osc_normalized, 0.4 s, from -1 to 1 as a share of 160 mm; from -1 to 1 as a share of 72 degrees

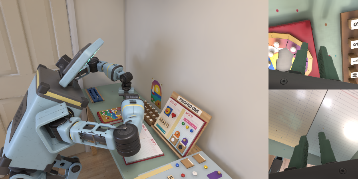R 438 -236 82, 1 0 -100, 51 -86 0, 21. L 553 113 72, 1 4 -100, 92 -40 0, 21. Base. Camera 63 -1037 769, 39 82 -42, 90 -43 1

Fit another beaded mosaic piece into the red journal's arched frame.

[0.000, 0.000, 0.000, 0.000, 0.000, 0.000, 0.62, 0.524, 0.455, 0.005, 0.051, -0.038, -0.241, 0.62, 0.000, 0.000, 0.000]
